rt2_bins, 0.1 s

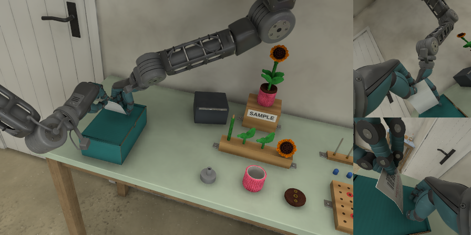R 250 66 874, 4 5 -100, 86 51 6, 29, tips 12 24 124, 21 69 125, 4 69 125, -13 70 122. L 178 125 967, 65 -50 -57, -45 36 -82, 0, tips 16 -39 124, 22 -49 125, 4 -49 125, -12 -48 121. Base. Camera -549 151 1452, 75 -26 -61, -29 -96 5

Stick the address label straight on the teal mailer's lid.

0 128 129 131 128 128 128 176 128 128 128 128 128 128 128 128 128 128 128 128 128 128 128 128 128 128 255 128 128 128 128 128 128 128 128 128 128 128 128 128 128 128
